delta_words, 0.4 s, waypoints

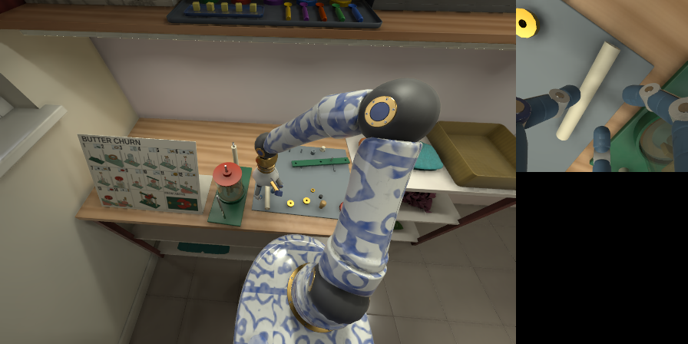R 26 661 385, 0 100 -1, -100 0 6, 46, tips 0 -31 146, 27 15 146, -26 15 146. Base. Camera 737, 0 81 58, 100 0 0

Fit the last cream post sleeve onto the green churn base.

R right 8 down 18 away 1 ccw 1 open 5t500498500i502501500m498501500
